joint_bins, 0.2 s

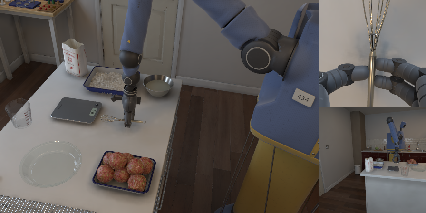R joints -2 124 -63 128 -20 -5 -107, 250 -721 934, 2 -5 -100, -84 -55 1, 5, tips 0 -16 158, 15 12 160, -15 12 159. Torso joints 806. Base. Camera 1088 -61 1890, -67 -40 -62, -55 83 6

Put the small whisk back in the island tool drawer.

127 121 128 125 129 124 125 0 128 128 128 128 128 128 128 128 128 128 128 128 128
